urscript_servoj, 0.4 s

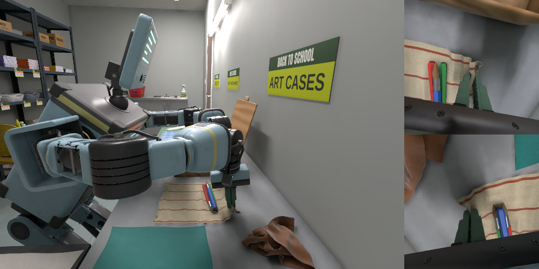R joints 137 42 -101 98 96 -79 -40, 572 -205 38, 11 8 -99, -99 -8 -11, 2. L joints 129 6 -89 79 88 -89 -13, 558 -34 41, 11 -3 -99, 99 6 10, 8. Torso joints 273. Base. Camera 495 -791 398, -3 97 -23, 100 3 2
servoj([2.3981, 0.7379, -1.7548, 1.7076, 1.6793, -1.3822, -0.7031]) # right
rq_move(251) # right
servoj([2.2554, 0.1092, -1.5461, 1.3856, 1.5413, -1.5515, -0.2319]) # left
rq_move(236) # left
set_torso([0.273])
set_base([0.000, 0.000, 0.0000])

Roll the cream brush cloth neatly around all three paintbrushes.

servoj([2.4299, 0.8270, -1.7451, 1.8899, 1.5703, -1.3257, -0.5954]) # right
rq_move(252) # right
servoj([2.3004, 0.1479, -1.5590, 1.5837, 1.4450, -1.5346, -0.0729]) # left
rq_move(237) # left
